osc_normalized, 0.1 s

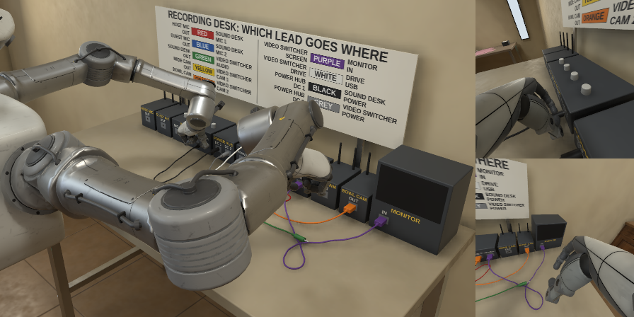R 499 -444 1092, 27 33 -91, 77 -64 0, 10, tips 17 32 122, 18 69 124, 7 47 80, -11 43 71. L 770 172 898, 41 2 -91, 4 -100 0, 0, tips 18 -39 122, 20 -60 123, 7 -49 67, -11 -47 60. Base. Camera -238 -936 1609, 65 60 -45, 68 -73 0

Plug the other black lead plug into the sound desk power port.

[0.000, 0.000, 0.000, 0.000, 0.000, 0.000, 0.81, 0.000, 0.000, 0.000, 0.000, 0.000, 0.000, 0.000, 0.000, 0.000, 0.000, 0.000, 0.000, 0.010, -0.002, 0.001, 0.000, 0.000, 0.000, 1.00, 0.000, 0.000, 0.000, 0.000, 0.000, 0.000, 0.000, 0.000, 0.000, 0.000, 0.000, 0.000, 0.000, 0.000, 0.000]
